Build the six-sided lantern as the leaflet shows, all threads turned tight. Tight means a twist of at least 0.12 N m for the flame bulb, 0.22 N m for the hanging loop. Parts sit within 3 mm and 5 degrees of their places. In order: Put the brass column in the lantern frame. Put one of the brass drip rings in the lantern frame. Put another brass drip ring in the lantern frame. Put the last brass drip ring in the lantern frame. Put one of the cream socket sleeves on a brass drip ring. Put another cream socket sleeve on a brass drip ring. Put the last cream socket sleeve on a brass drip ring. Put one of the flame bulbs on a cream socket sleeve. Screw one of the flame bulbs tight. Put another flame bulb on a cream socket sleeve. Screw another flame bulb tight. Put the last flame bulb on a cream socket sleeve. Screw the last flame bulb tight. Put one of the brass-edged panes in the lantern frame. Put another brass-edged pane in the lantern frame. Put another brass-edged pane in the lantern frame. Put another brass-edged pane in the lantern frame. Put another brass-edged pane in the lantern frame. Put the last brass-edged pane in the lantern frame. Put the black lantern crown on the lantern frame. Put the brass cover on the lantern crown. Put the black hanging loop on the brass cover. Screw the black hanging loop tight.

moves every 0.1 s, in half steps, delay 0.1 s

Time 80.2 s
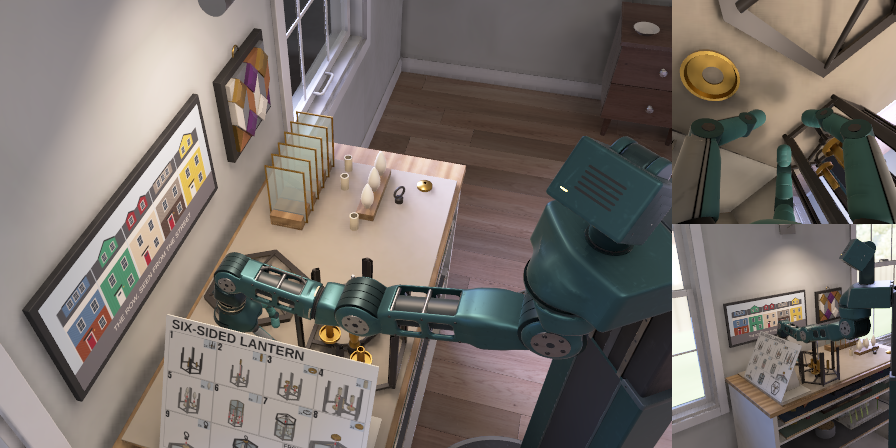C546 R455810462546587516586452518053t500465652i530517653m470517652e506750434

R496486522510464494500
R496488522510464492500
R494488522510464492500
R492488522510464494500
R490486522510464494500
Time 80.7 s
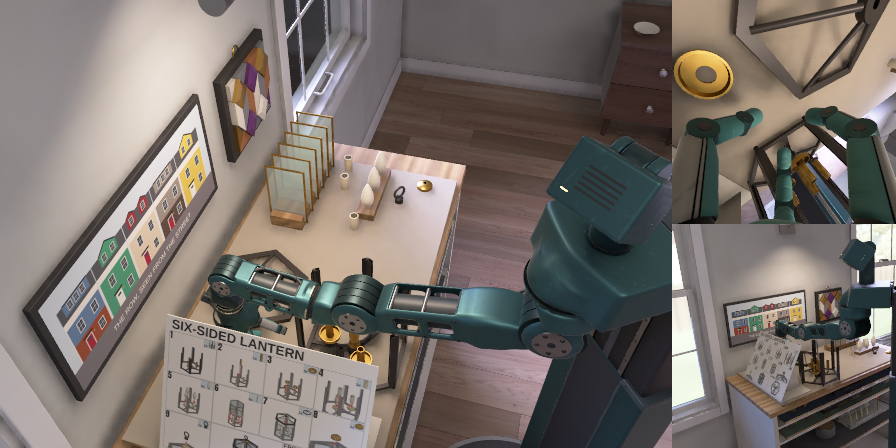C546 R454806468542582539572444540056t500464652i532518653m468518652e505748433

R490486522510464492500
R488486522510464492500
R488486522510464492500
R486486522508466492500
R484488522508466492500
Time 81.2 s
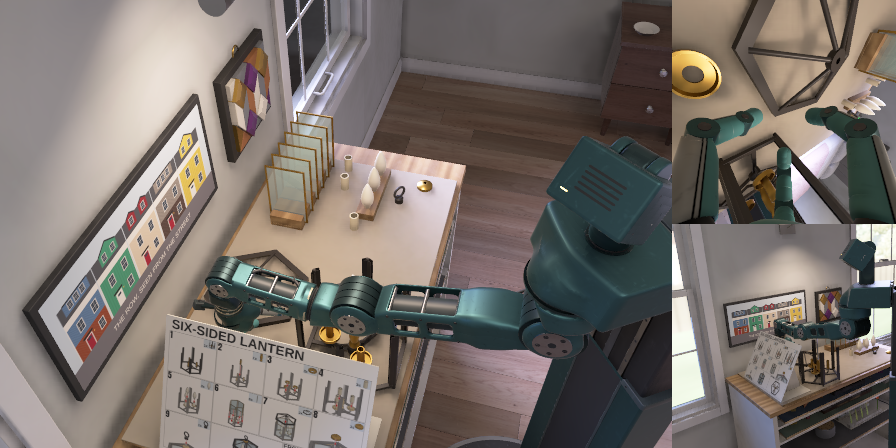C546 R451803475531575558551435556056t500464652i532518653m468518652e505747432

R482486520508464492500
R482486520508464492500
R482486520508464492500
R482488518508464492500
R480488516508464492500
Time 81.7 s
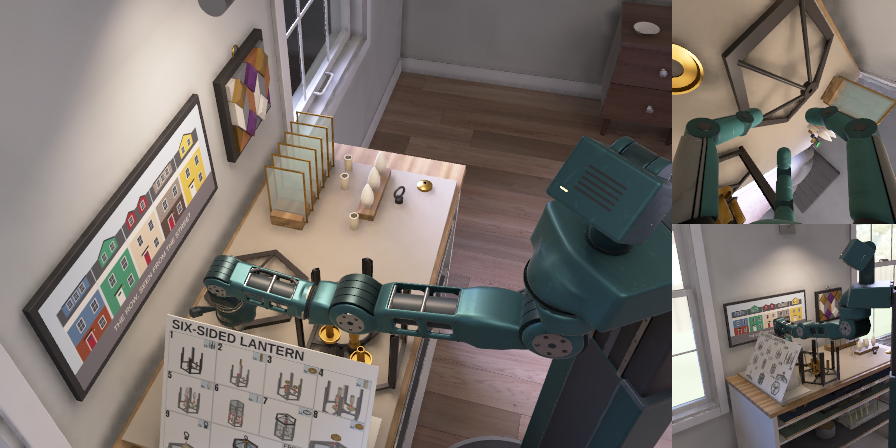C546 R445799481515568572525427564056t500464652i532518653m468518652e505747432

R478488516508466490500
R478488516508466490500
R478488514508464490500
R480490512508464490500
R480488512508464490500
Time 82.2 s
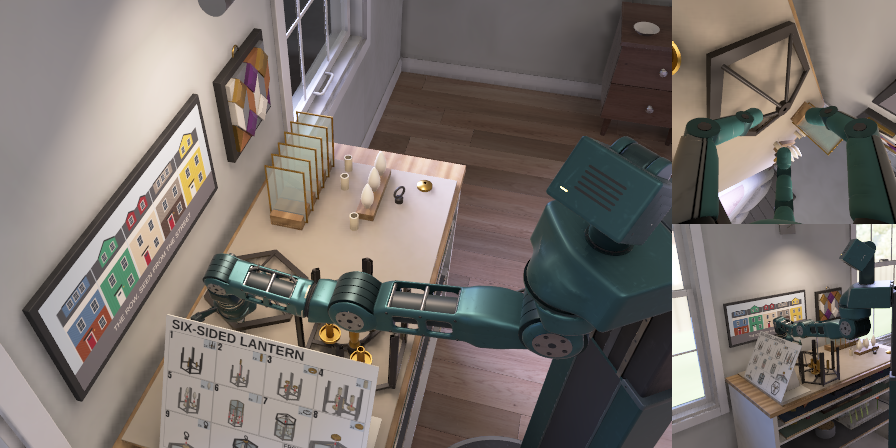C546 R439795485496562578497422562056t500464652i532518653m468518652e504745432

R480490510508464490500
R478490510508466490500
R478490508508466488500
R480490506508466488500
R482492504506464488500
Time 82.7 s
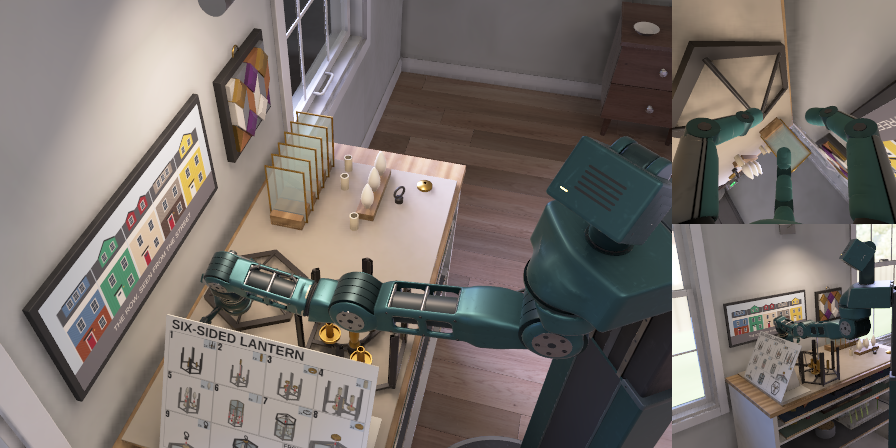C546 R433792488476558578469419551056t500464652i532518653m468518652e504745433

R482492506506464488500
R482492504506466486500
R484492502508466486500
R486494502508466486500
R488496502506466486500
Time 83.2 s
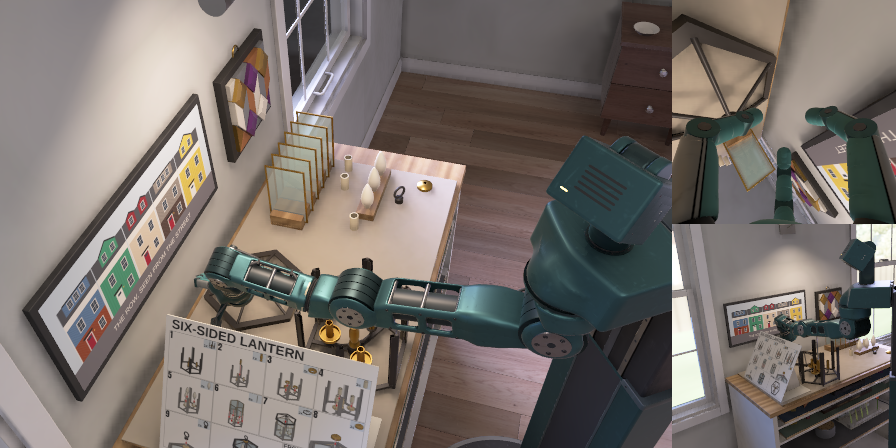C546 R428791489458558570445422532056t500464652i532518653m468518652e505745434

R488494502506466486500
R490496500506466486500
R492498500506470486500
R494498500506474488500
R496498500504484492500
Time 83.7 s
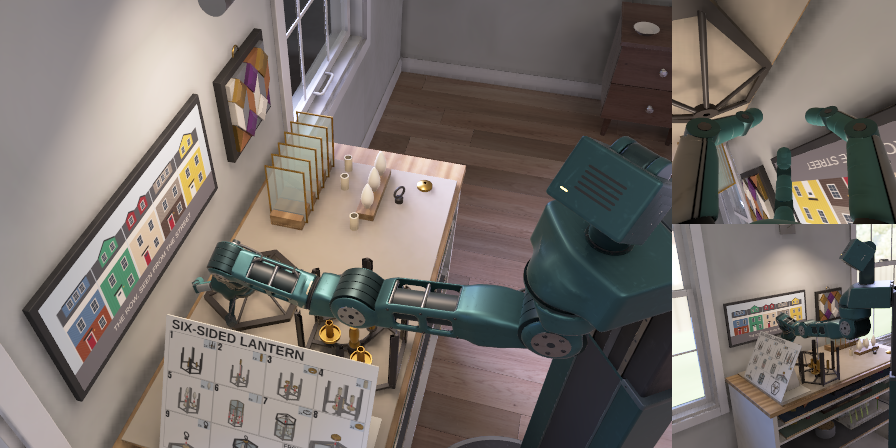C546 R424790489447561559429430508056t500464652i532518653m468518652e505745435

hold
hold
hold
R500494500
R500482500e502486500
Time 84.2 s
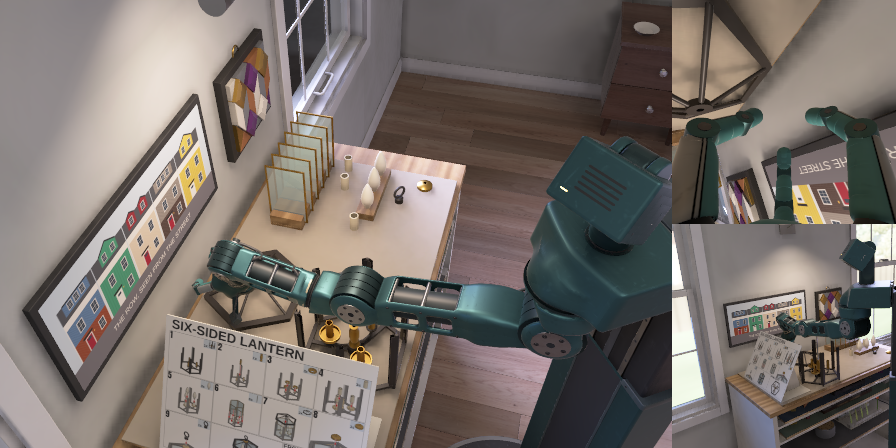C546 R424789489445562557427432504056t500464652i532518653m468518652e505744435

R500464500e502472500
R500454500e502464498
R502460500e500468500
R500468500e502470498
R500474500e502472500
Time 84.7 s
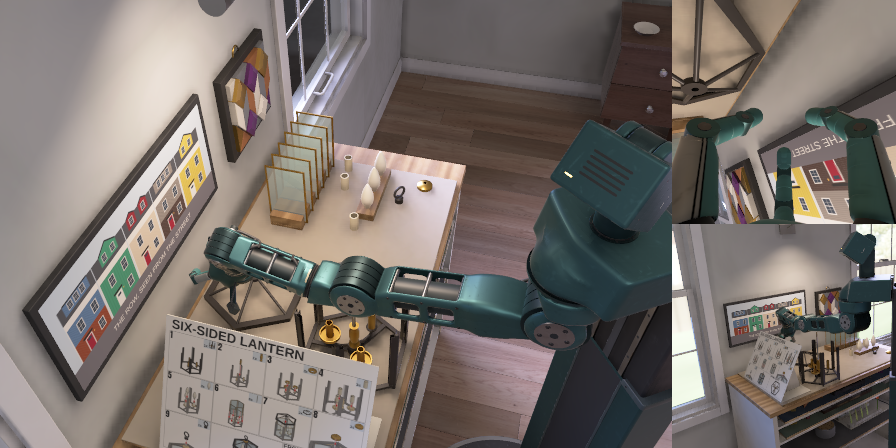C546 R424779489445561557427431504056t500464652i532518653m468518652e505736435

R500474500e502472500
R500482500e502470498
Re502482498
hold
hold
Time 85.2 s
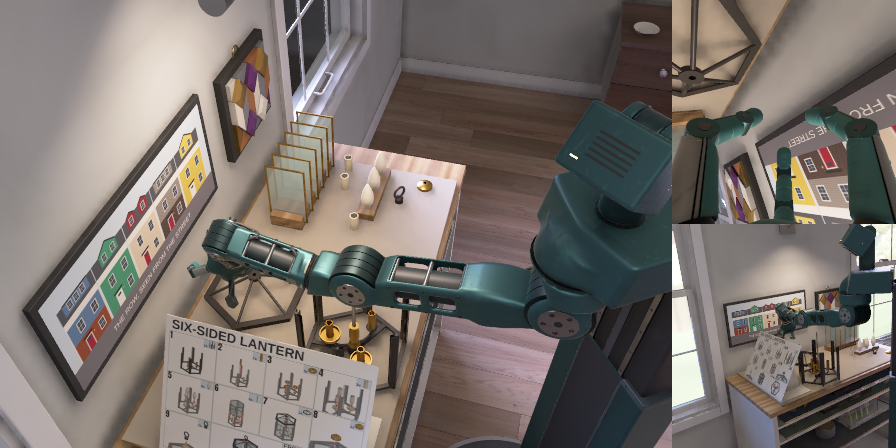C546 R424776489445561557427431504056t500464652i532518653m468518652e505730435

hold
R500498500500498500500
R502498498500492496500
R502500496500484492500
R500500496500474486500
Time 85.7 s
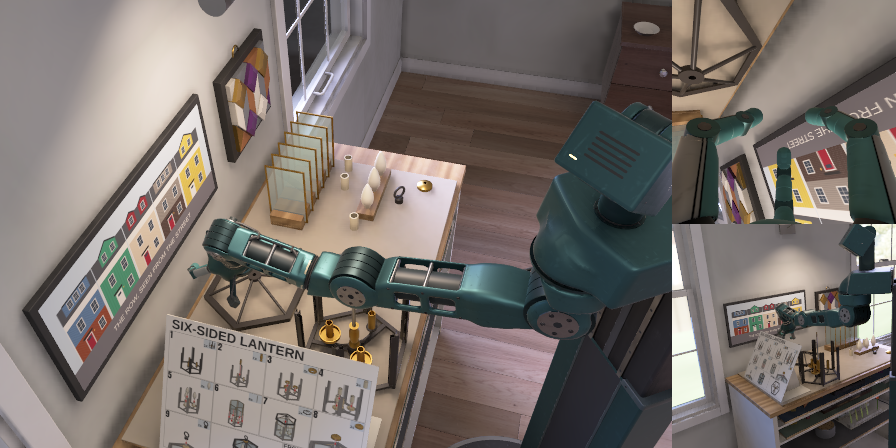C546 R424776489444563553425434500056t500464652i532518653m468518652e506732436

R502502496502468484500
R502500494502466484500
R504504492502466484500
R502500492502466484500
R504504490502466484500
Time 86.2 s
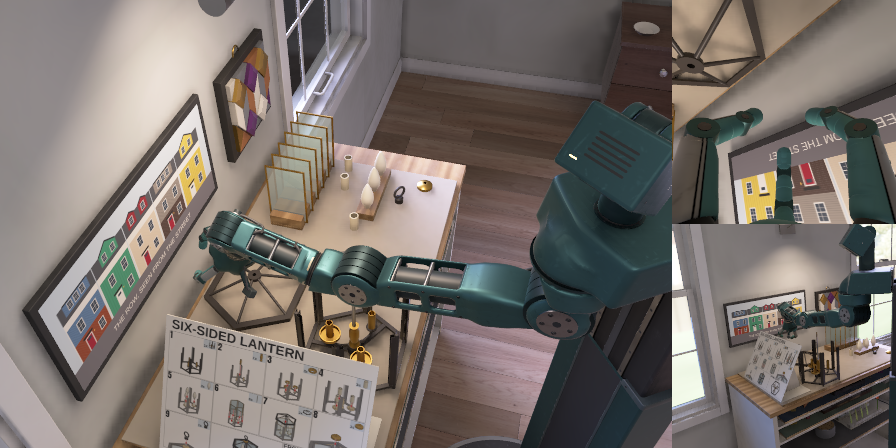C546 R425777486440571536420446474056t500464652i532518653m468518652e506732438

R502502490504464486500
R502504490504464486500
R502504488504466486500
R502504488504466488500
R502504486504464488500
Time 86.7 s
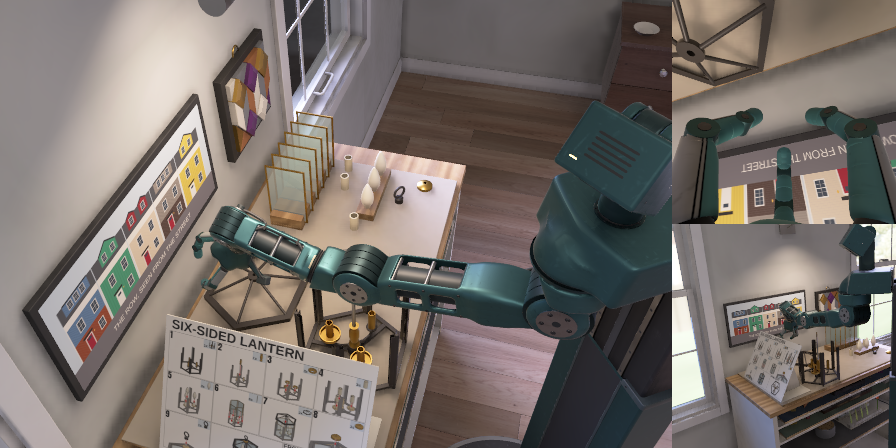C546 R425778483441579517428458445056t500464652i532518653m468518652e507734439

R504506486506464488500
R504506486506464488500
R504508484506466488500
R504508484506466488500
R506510484506464488500
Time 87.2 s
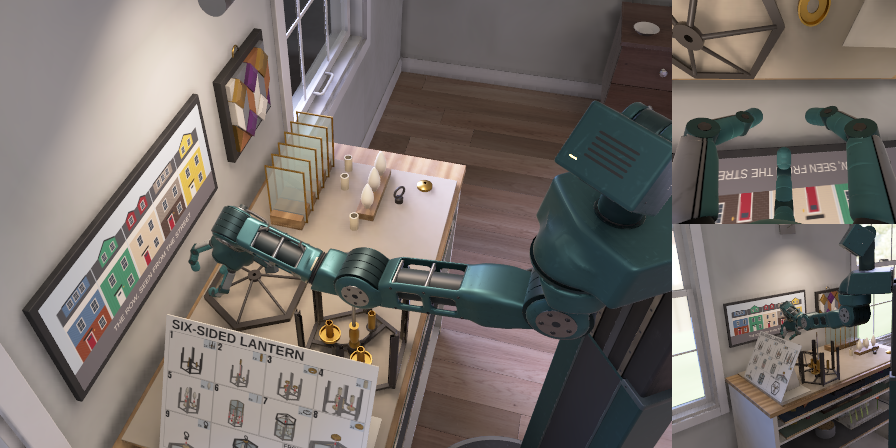C546 R426780478447585504444468423056t500464652i532518653m468518652e508736438

R508510484508464486500
R508512482508464486500
R506512482506466488500
R506514484506466488500
R508514484508464488500
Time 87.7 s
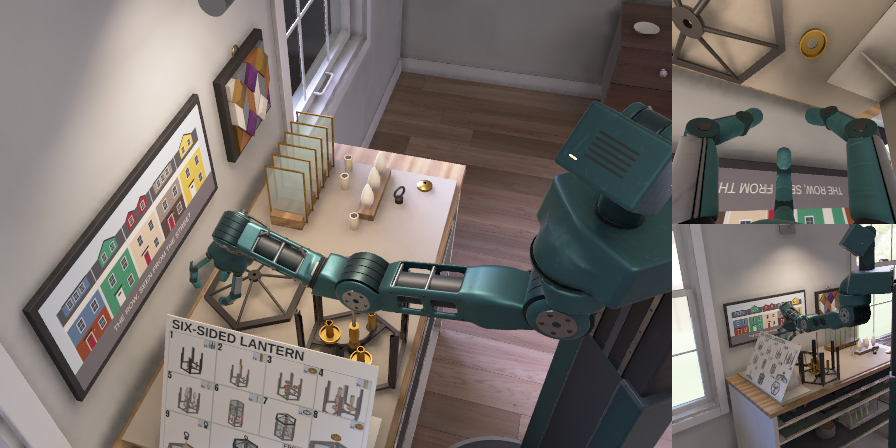C546 R428783474458591493469479407056t500464652i532518653m468518652e508738437

R510514484508464488500
R510514484508466488500
R508514484508466488500
R508514484508466488500
R508516486508464490500
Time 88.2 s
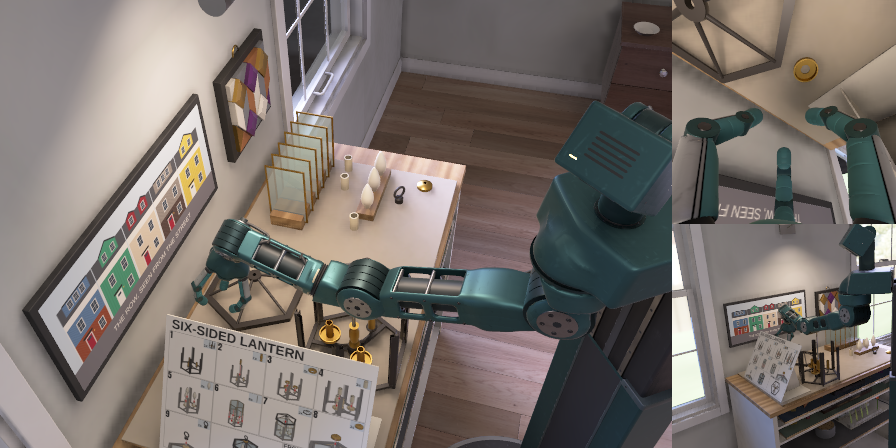C546 R431787469472595489500488401056t500464652i532518653m468518652e508741436

R508518486508464490500
R506518486508464490500
R506518486508464490500
R506520488510464490500
R506522488510464492500
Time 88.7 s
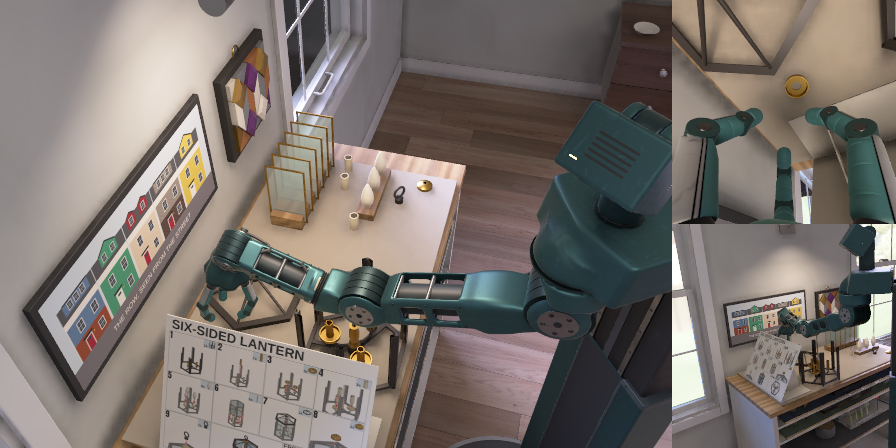C546 R433793466486598490532495406056t500464652i532518653m468518652e509744434

R506522488510466492500
R506524490508466492500
R506526492508464492500
R506530492510464492500
R504532492510466494500
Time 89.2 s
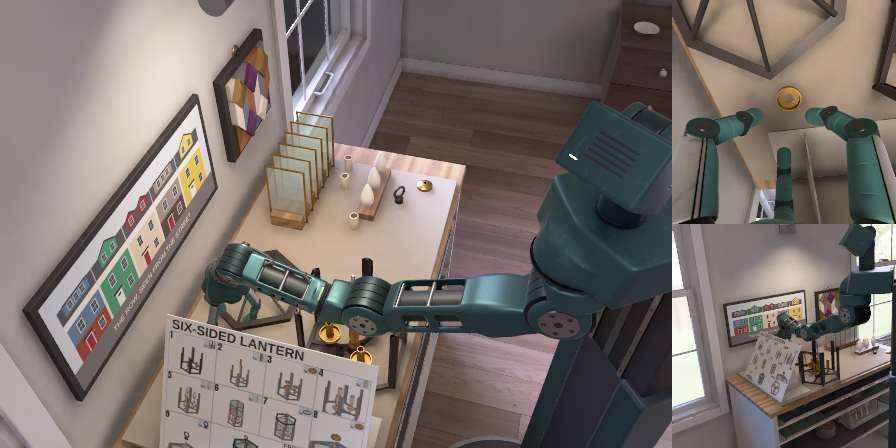C546 R435800463497600496562499421056t500464652i532518653m468518652e511749432

R504534492508472496500
R504534494506478496500
R504534496504486498500
R502530500
R500518500500498500500
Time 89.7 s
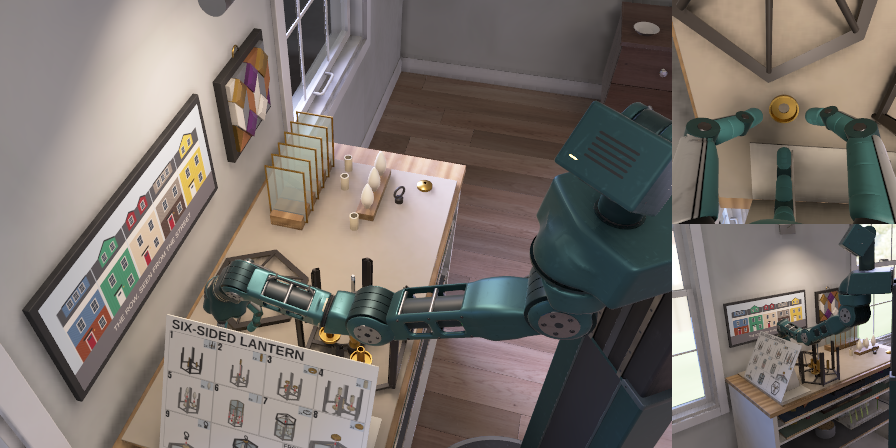C546 R436809462500600500574500433056t500464652i532518653m468518652e512753430

R500506500
hold
hold
R502526502
R502548502
R500548502
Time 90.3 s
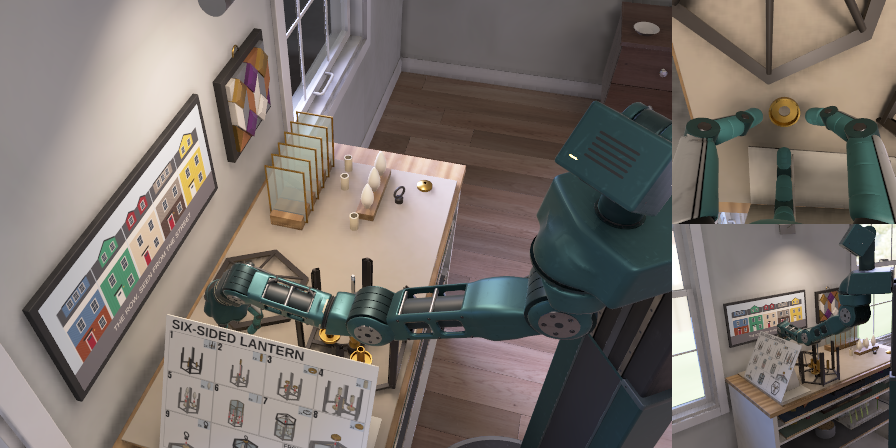C546 R436813462500600500575500434056t500464652i532518653m468518652e512753431

R498534500
R500524500500502502500
R500516500
R502508500500500500500
hold
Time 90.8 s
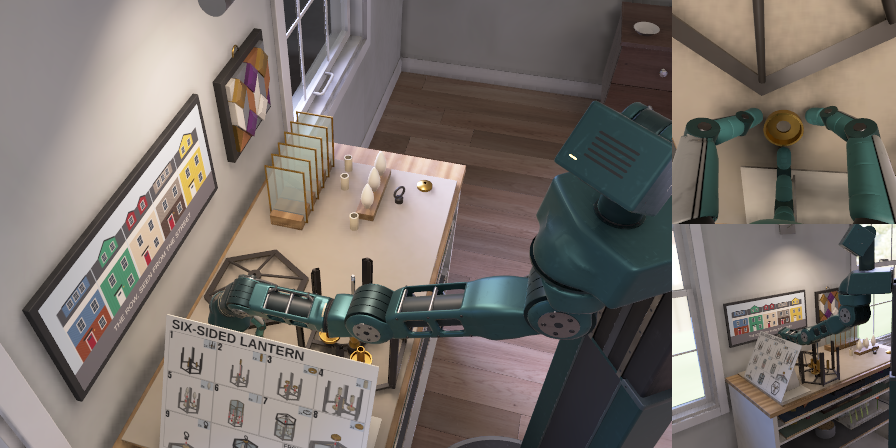C546 R436821462500600500574500433056t500464652i532518653m468518652e512752431

R500502500
hold
hold
Rt500503500i497498500m502499500
Rt500505500i495497500m504497500
Rt500505500
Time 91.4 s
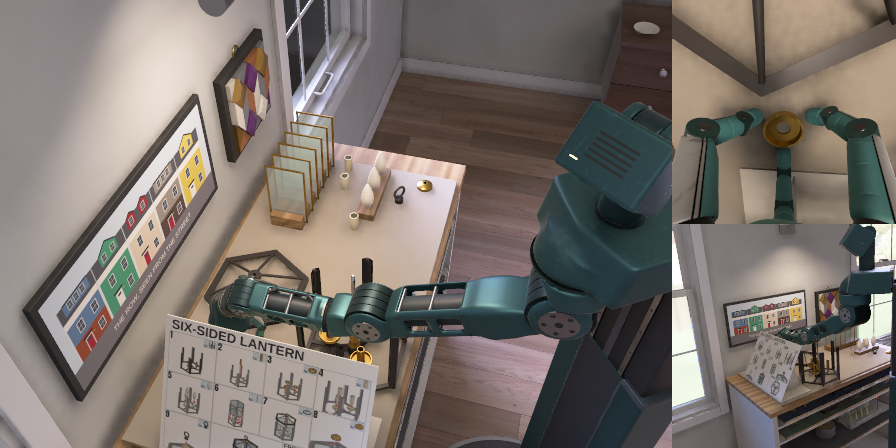C546 R436821462500600500574500433055t500465652i531518653m469518652e511751431

Rt500505500i495497500m504497500
Rt500505500i495497500m504497500
Rt500505500i495497500m504497500
Rt500499500i495497500m500500499
Rt500503499i496498499m504498499
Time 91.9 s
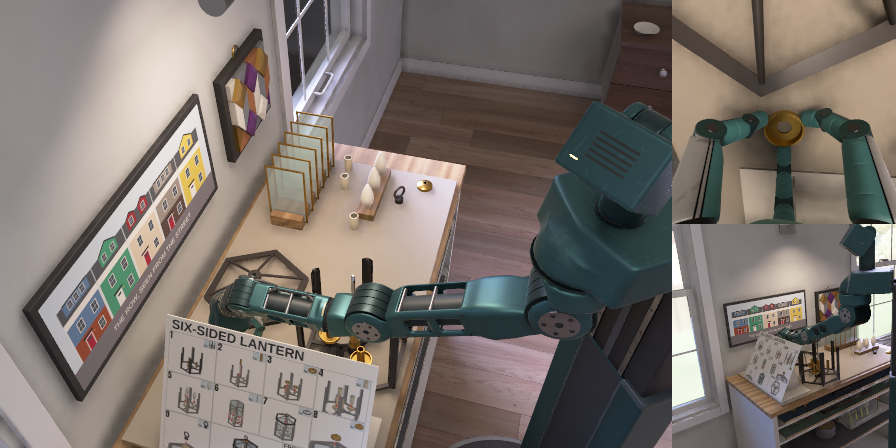C546 R437821463500600500574500433044t500471653i526515653m473515653e511751431

Rt500507497i491495496m509495496
Rt500512496i487492494m514492495
R498496498t500512496i486492494m515491494
R500474500
R500446500
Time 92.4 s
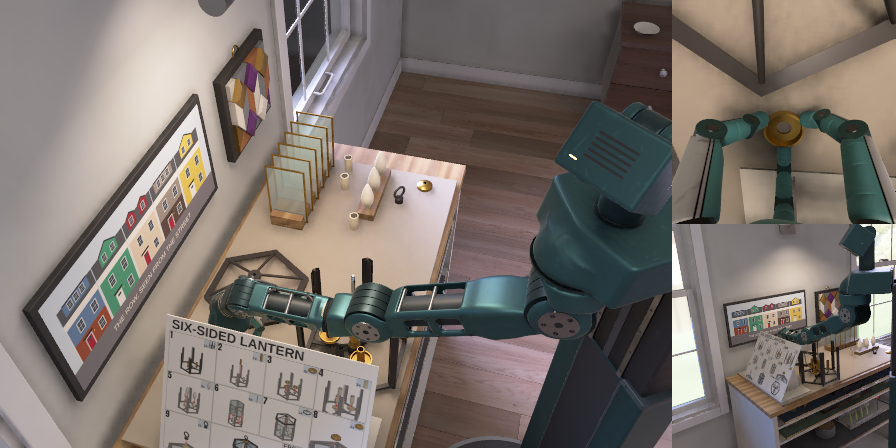C546 R436820462500600500574500433041t500472652i525514652m474515652e512752431

R502418502500500498500
R504400500500500494500
R508392498500502490500
R514392494500504486500
R522394492502506484500
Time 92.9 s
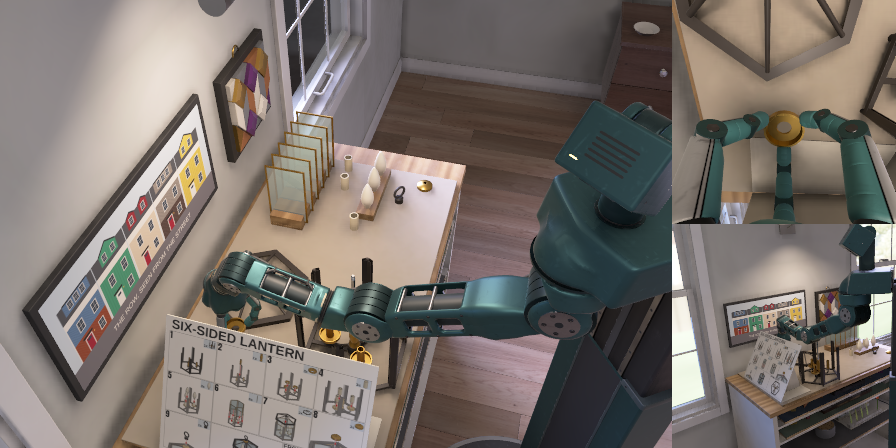C546 R438796462505600500574496432041t500472652i525514652m474515652e510748431

R528396488502508484500
R530400480502506488500
R530400474502506492500
R530400464504504496500
R530404458504504500500
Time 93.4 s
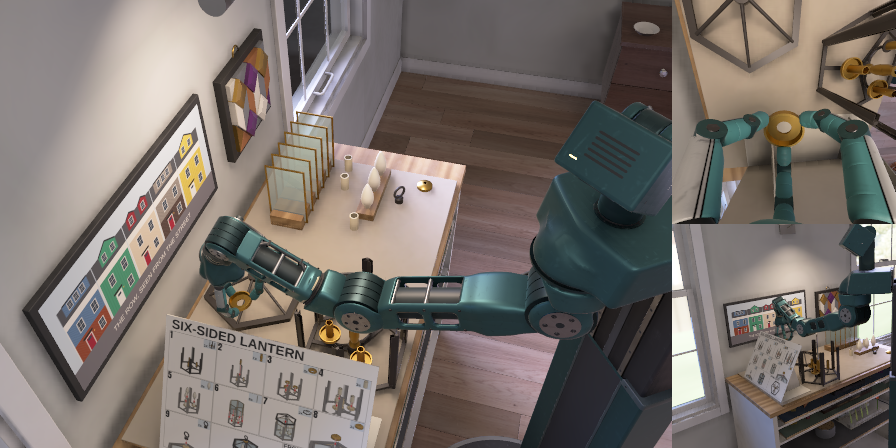C546 R445768457514599501569491428041t500472652i525514652m474515652e506740428

R530416456504502504500
R528430458502502504500
R516460474502502502500
R504486492
hold
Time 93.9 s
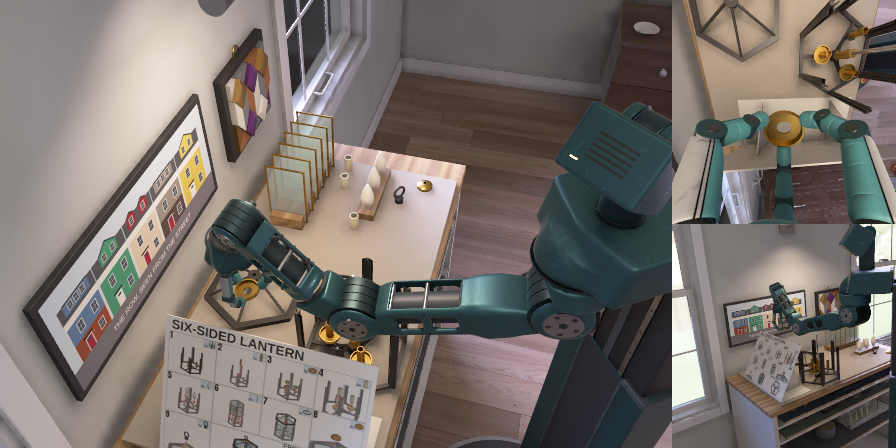C546 R452751447511599504568495426041t500472652i525514652m474515652e504738423

hold
R500500500
hold
R500490498m513491495e502490500
R500476500m513491495e502476500
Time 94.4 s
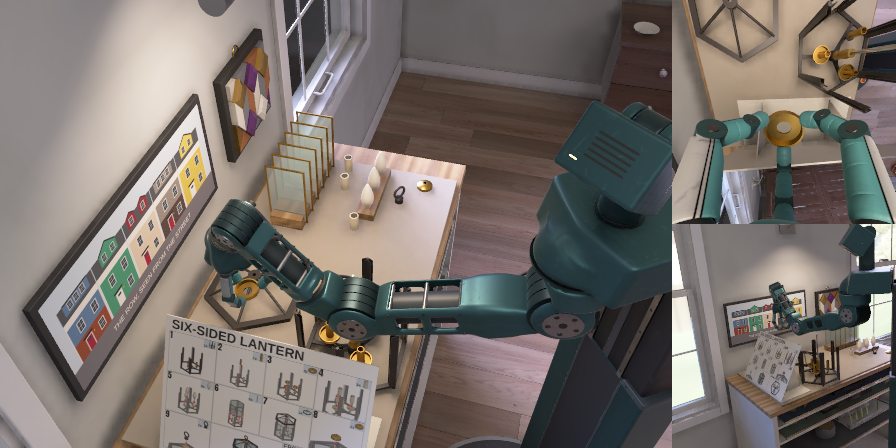C546 R452751448512599504568495426041t500472652i525514652m474515652e504737423

R500468500m513491495e502468500
R502472500m513491495e500472502
R500484500m513491495
Rm513491495
Rm513491495
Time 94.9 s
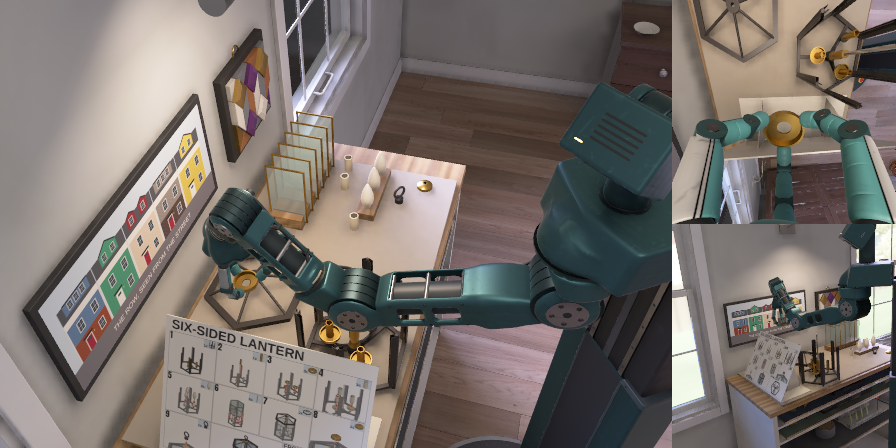C546 R452745448512599504568495426041t500472652i525514652m474515652e504732423

Rm513491495
Rm513490495
Rm513490495
Rm513490495 B498500504
Rm513490494 B495500511
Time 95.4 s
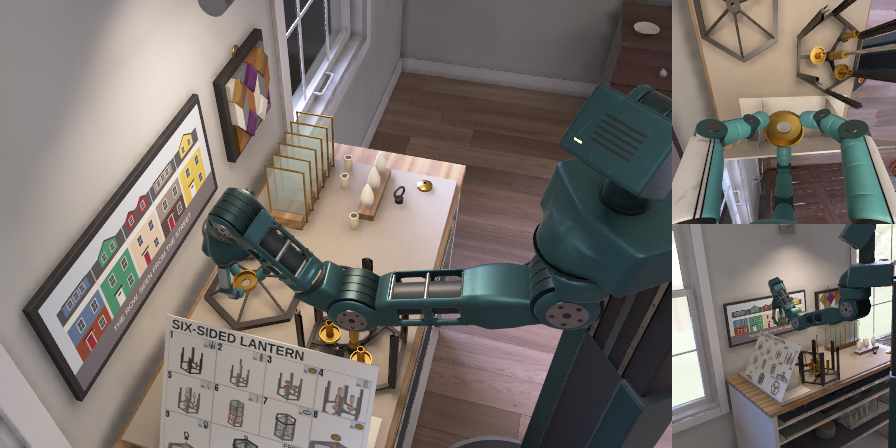C546 R451745447512599504568495427041t500472652i525514652m474515652e504732423

Rm513490494 B491500520
R504498498m513490494 B486500529
Rm513490495 B482499539
R504498498m513490495 B478499547
Rm513490495 B475499553
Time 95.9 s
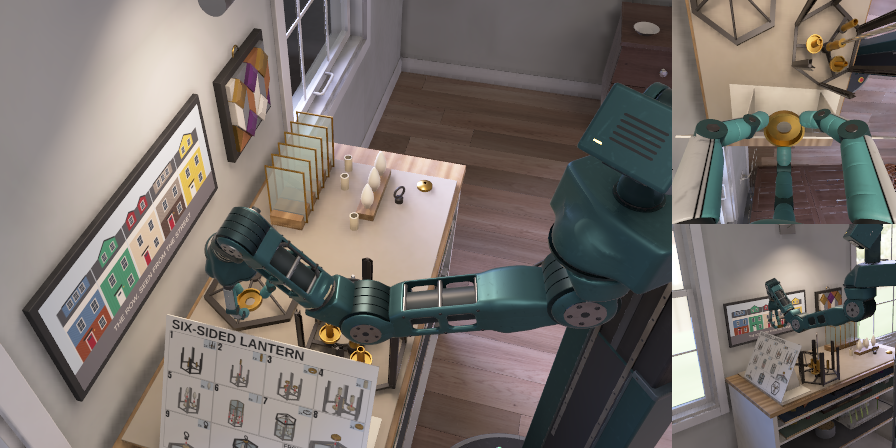C546 R456745431511599505576495435041t500472652i525514652m474515652e511732414

R500500498m513490494 B472498559
Rm513490494 B469498567
R502498500500498500500m513490494 B466498570
Rm513490494 B464498574
R502498502m513490494 B463497578
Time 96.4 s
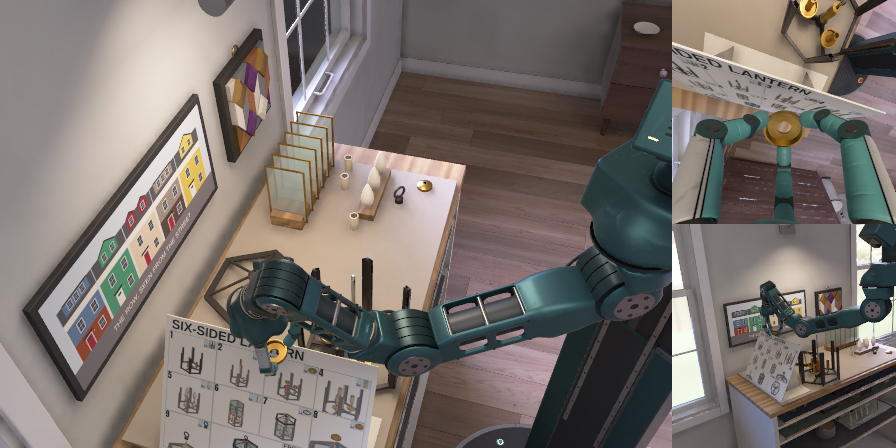C546 R472745401509599508590495457041t500472652i525514652m474515652e530732398

Rm513490494 B462497581
R500500498m513490494 B462497581
Rm513490494 B461497581
Rm513490494 B462497580
Rm513490495 B462497579
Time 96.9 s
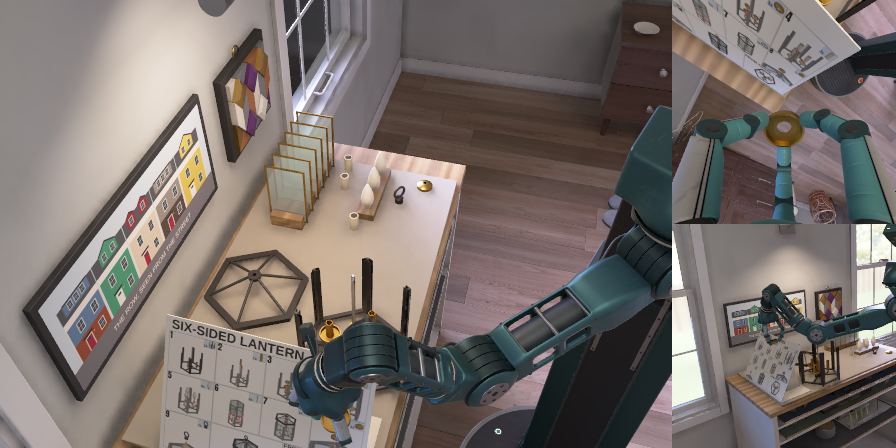C546 R501745371506599511599495487041t500472652i525514652m474515652e557732386

Rm513490495 B464497576
Rm513490494 B466497572
Rm513490494 B468497567
Rm513490494 B471498560
R498500502m513490494 B474498553
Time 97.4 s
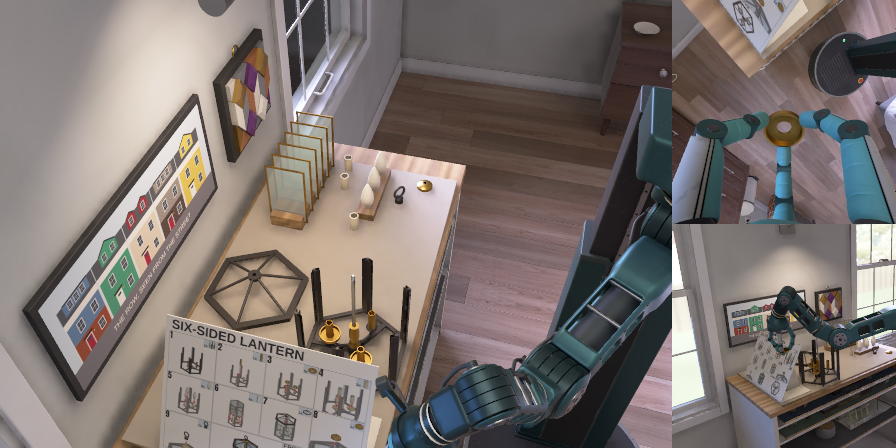C546 R533744353503599512599495513041t500472652i525514652m474515652e582732382

R496500502m513490494 B477498547
Rm512490494 B480498540
Rm512490494 B485499531
Rm512489495 B489499523
Rm512489495 B493499516
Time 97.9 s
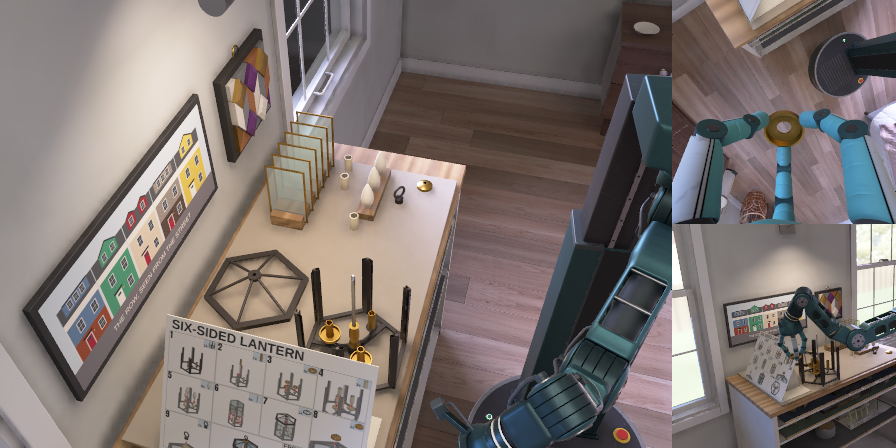C546 R550744348502599512596495527041t500472652i525514652m474515652e596732384

R496502500m512489495
Rm513489494 B496499496
Rm512489494 B488499485
Rm512489495 B478500472
R500494510498502500500m512489495 B469500458
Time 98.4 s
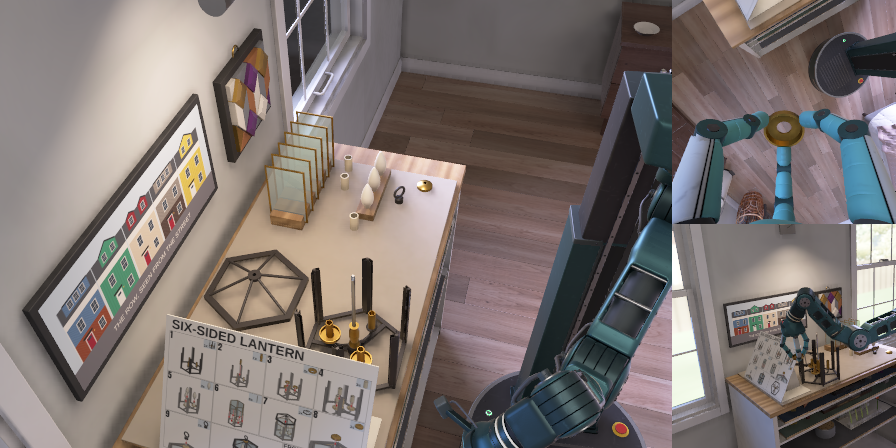C546 R548745355502599513597495525041t500472652i525514652m474515652e595732391

Rm512489495 B462501446
R498496508m512489495 B455502435
R498500504m512489495 B449503427
Rm512489495 B444504422
Ri487492494m512489494 B441505418
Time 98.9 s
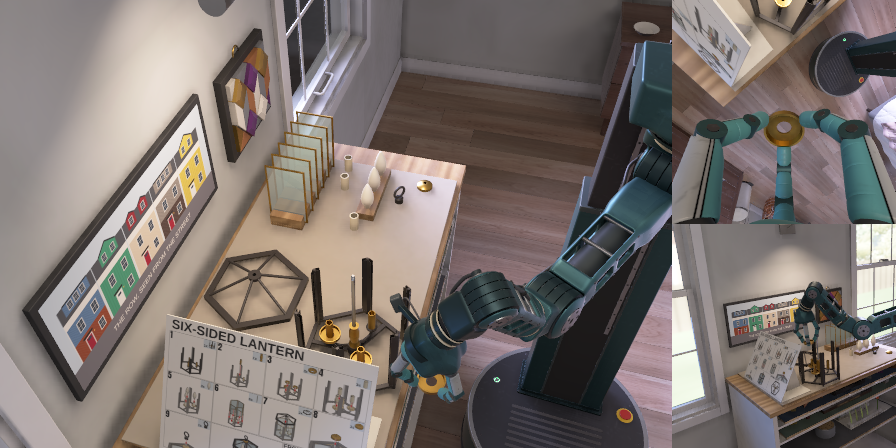C546 R531745405505599511600495503041t500472652i525514652m474515652e584732429

R504496504i487492494m512489494 B439506415
Rm512489495 B438506416
Rt500512496m512489495 B439506420
Rm512489495 B440506423
Ri487492495m512489495 B443505428
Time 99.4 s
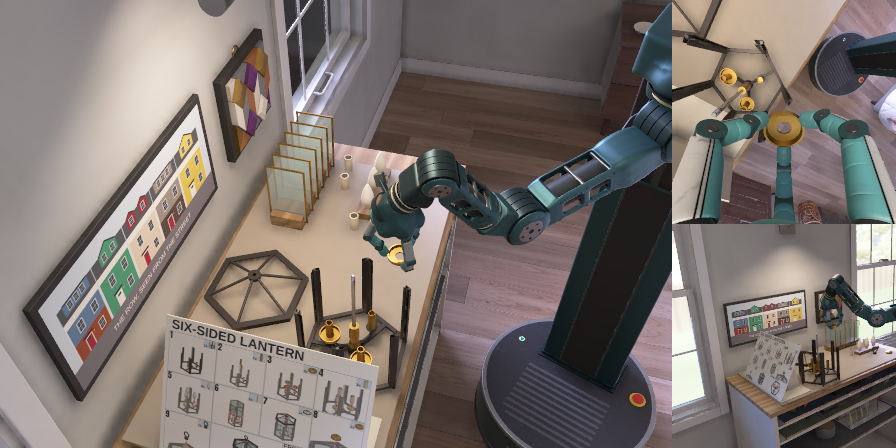C546 R526745476508599509596495472041t500472652i525514652m474515652e584732482

Rm513489494 B448505436
Rm513489494 B454504444
Rm513489494 B461503453
R498502492m513489495 B469503464
R498502492m513489495 B478502473
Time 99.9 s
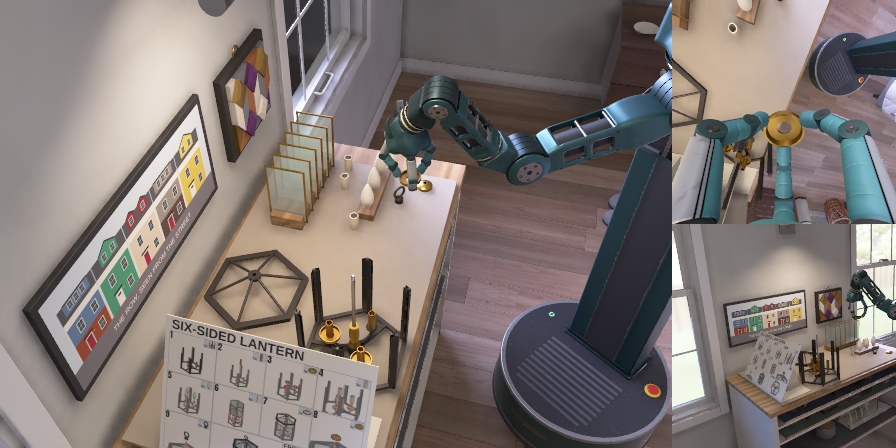C546 R537744524509599507588495453041t500472652i525514652m474515652e594732518

Rm513489495 B486502485
R498502492m513489494
Ri487492495m513489494 B502502493
Rm513488494 B507502484
Ri487492495m513488494 B511502469
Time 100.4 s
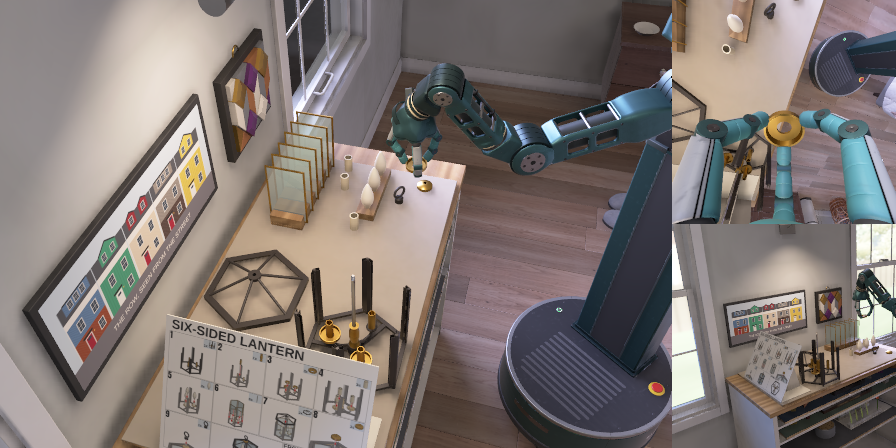C546 R538744530510599507586495450041t500472652i525514652m474515653e595732523

R498500504m513488494 B515501458
R498500506i487492495m513488494 B519501448
Ri487492495m513488494 B523500439
Ri487492495m513488494 B526500430
R498500500i487492495m513488494 B528499421
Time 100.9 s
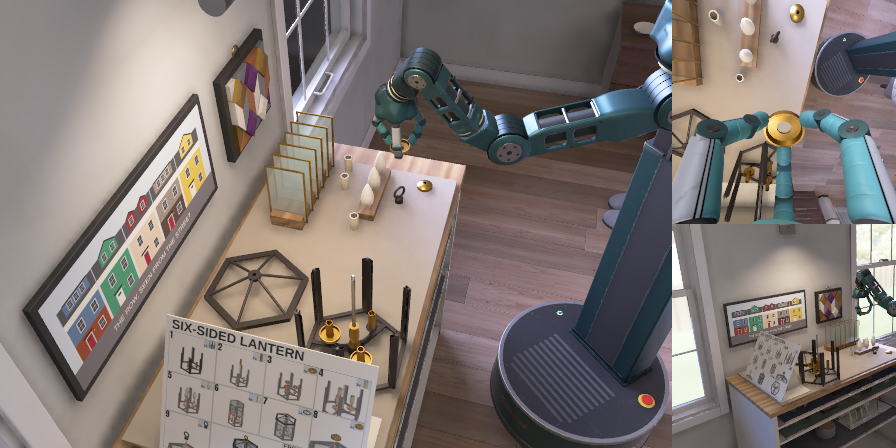C546 R528744554511599505575495434041t500472652i525514652m474515653e584732534

Ri487492495m513488494 B530498415
Ri487492495m513488494 B532498410
Ri487492495m513488494 B534497408
Ri487492495m513488494 B535497407
Ri487492495m513488494 B535497408
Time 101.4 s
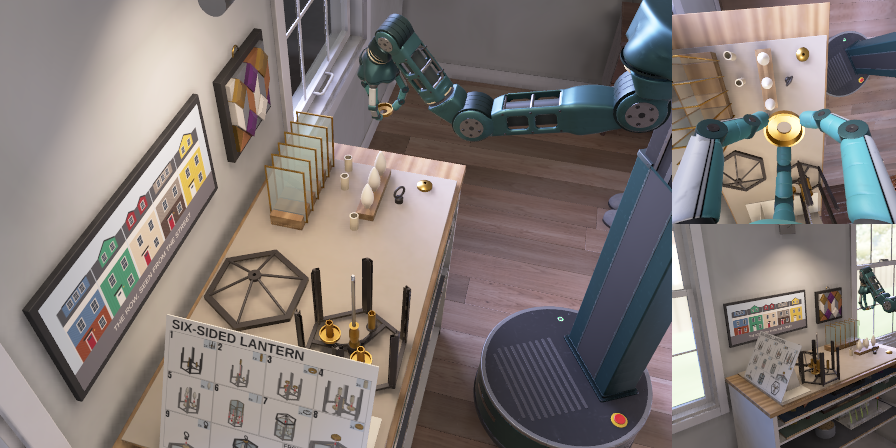C546 R523744590512599502555495417041t500472652i525514652m474515653e571732558

Ri487492495m513488494 B534497410
R502500502i487492495m513488494 B533496413
Ri488492495m513488494 B531496418
R502500502m513488494 B529497426
Rm513488494 B526497435
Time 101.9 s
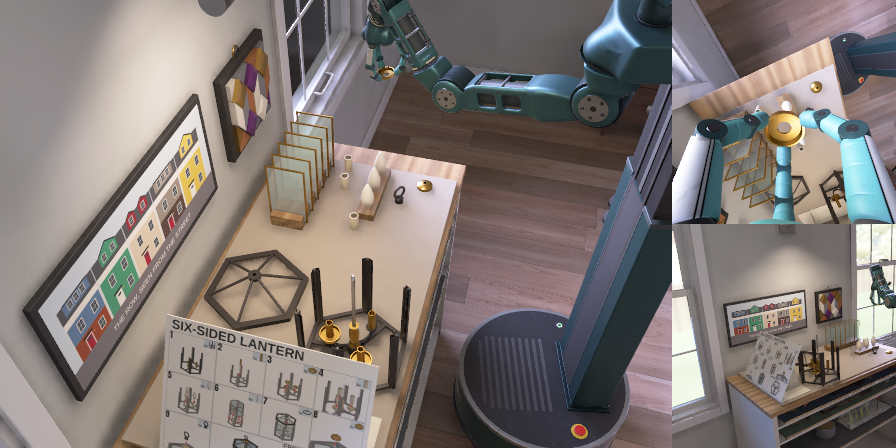C546 R530745632512599498526495404041t500472652i525514652m474515653e566732584

Rm513488494 B524497442
R500498496m513488494 B520498452
Rm513488494 B516498463
Rm513488494 B511498473
Rm513488494 B507498484
